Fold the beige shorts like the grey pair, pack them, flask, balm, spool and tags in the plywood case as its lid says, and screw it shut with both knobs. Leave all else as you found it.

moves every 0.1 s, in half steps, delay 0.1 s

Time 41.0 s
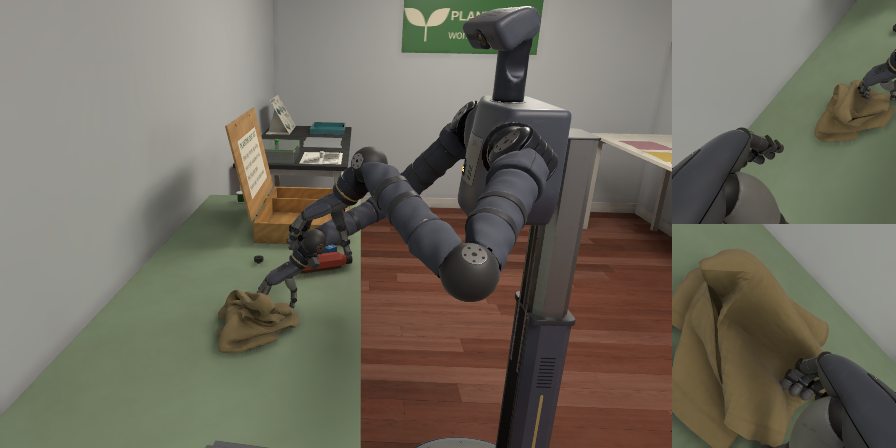C519 R457690611496600499402496478062t515507625i521585625m504585625r488587622l473589609e547617656 L491607523499600500593501463096t515512623i521394624m504394625r488393622l472396602e551588448

Ri501504501
R506530504
R504536503i501504500m500503500
R504542503
R506548504i501505500m500504500
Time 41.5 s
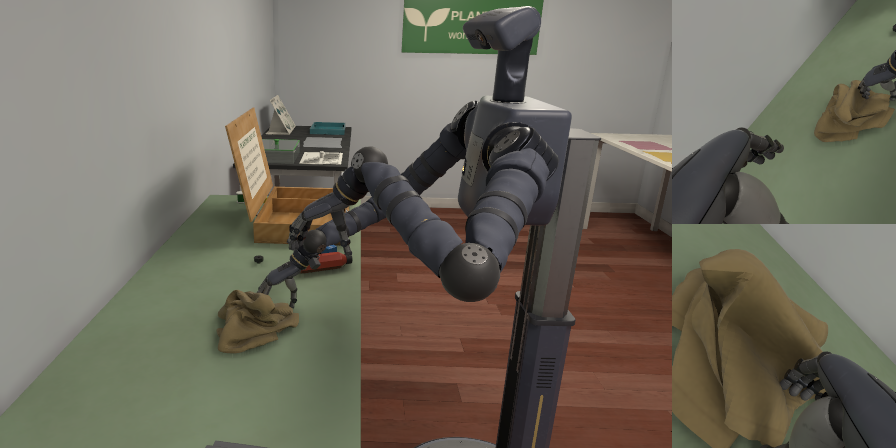C519 R457691611495600498402495478062t515507625i521585625m504585625r488587622l473589609e547617656 L492607523499600500593501463096t515512623i521394624m504394625r488393622l472396602e551588448

hold
Ri502506501
R507546505i502506501m500504501
hold
Rm500505502
Ri502507502
Rr500499500
hold
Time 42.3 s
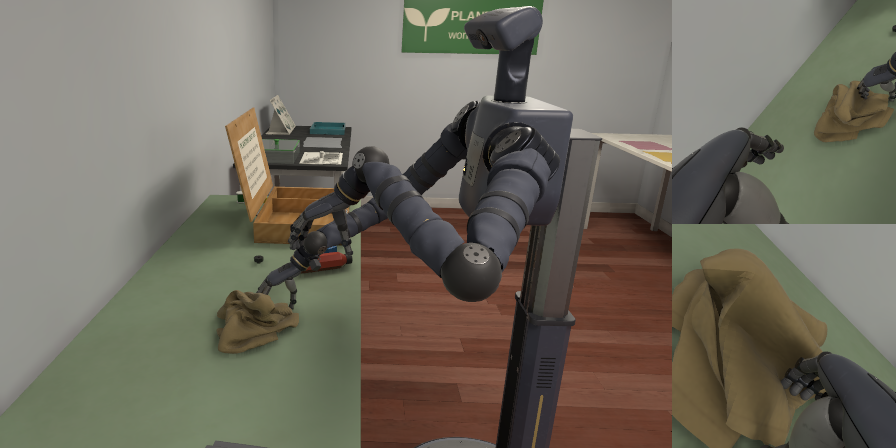C519 R457691611493600498403493478065t515507624i521586625m504587625r488588622l473589609e548618656 L492607523499600500593501463096t515512623i521394624m504394625r488393622l472396602e551588448

hold
hold
Ri502504500m500502501
hold
Rm500501501r499499500
Ri502503500
hold
Rm500500501r500499500
Rm500500501
Ri502502500m500499500
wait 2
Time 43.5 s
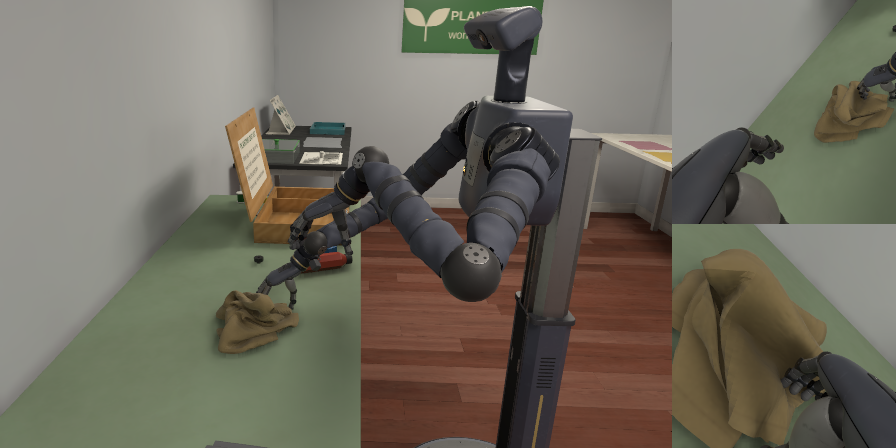C519 R457691611493600498403493478066t515507624i521588625m504588625r487587621l473589609e548618656 L492607523499600500593501463096t515512623i521394624m504394625r488393622l472396602e551588448

Rr501499500
hold
Ri501502501r501500500
Rt499501500
Ri501501501
R510534506m500499501
R510516506
R509510504i501500502
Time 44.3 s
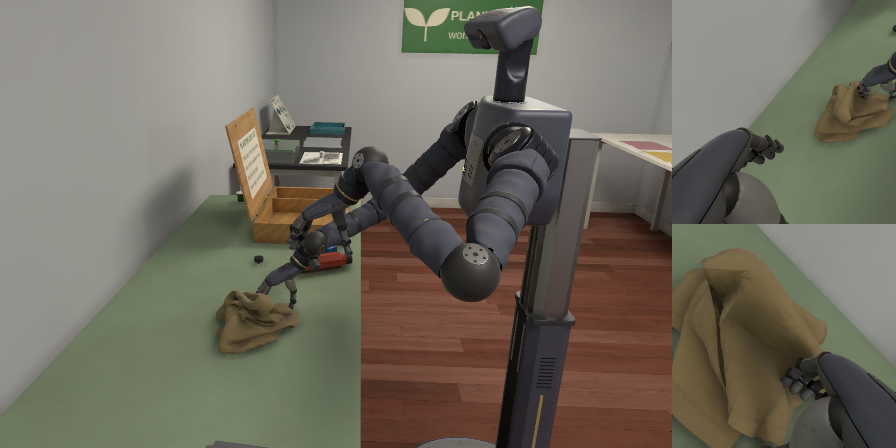C519 R457691611495600499403495478067t514507624i521589625m504588625r488587621l473589609e548618656 L491607523499600500593501463096t515512623i521394624m504394625r488393622l472396602e551588448

R506510504t501500500m499497501r499500500
Ri501498501
hold
Ri500497500m500497500
Rt500505500i500499500m500494499r500495500l500497500
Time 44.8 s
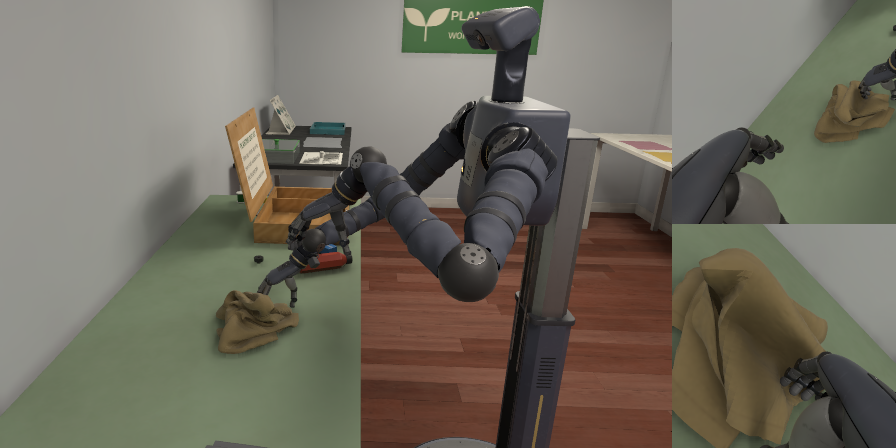C519 R458690611497600499402497478066t515507624i522590626m503587626r487587621l473589609e547617657 L491607523500600500593500463096t515512623i521394624m504394625r488393622l472396602e551588448

Ri499491499l500497500 L496502502
R506514504i499491499m500494499r500495500l500498500
Rt500504500i500490500m501495500r500495500l499502499
R505514502t500504500i500494500l499503498
Ri500494500l499504498
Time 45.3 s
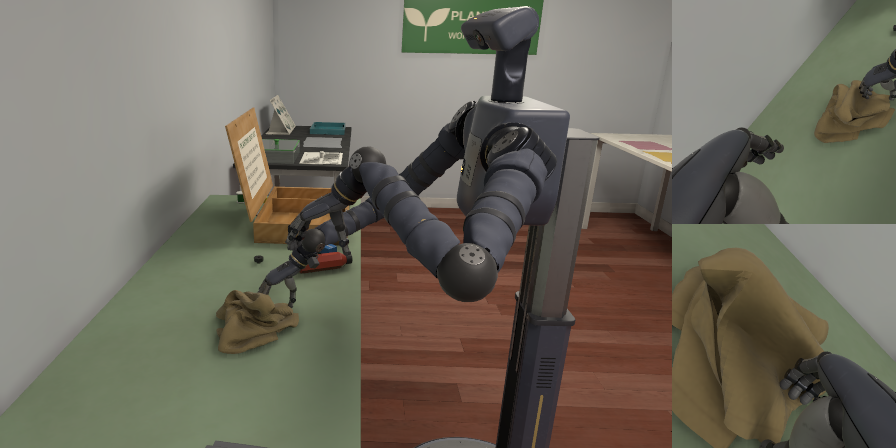C519 R457690611497600499402497478054t515513624i521584625m504580625r487580622l473582611e547617657 L491607523500600500593500463096t515512623i521394624m504394625r488393622l472396602e551588448

Rm500499500l499508498
Ri500498501r500496500
Rt501514498i500492500m500495499r500495500
Rt501525495i500486499m500492498l500502499
Rt502530492i500482498m500490498
